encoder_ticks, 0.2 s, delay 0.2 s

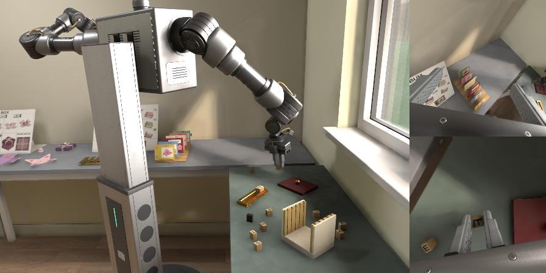R joints 36 33 -54 74 -60 -44 -75, 521 -302 820, 19 -1 -98, -7 -100 -1, 20. L joints 92 124 -56 129 -62 30 -74, 298 535 1373, 74 -29 -60, -24 -96 16, 110. Torso joints 922. Base. Camera -685 -957 1370, 70 65 -28, 67 -74 -5
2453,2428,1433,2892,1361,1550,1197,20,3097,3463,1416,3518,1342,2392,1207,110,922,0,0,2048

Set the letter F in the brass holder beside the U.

2422,2412,1540,2888,1175,1510,1621,0,3098,3464,1414,3518,1343,2391,1207,110,922,0,0,2048
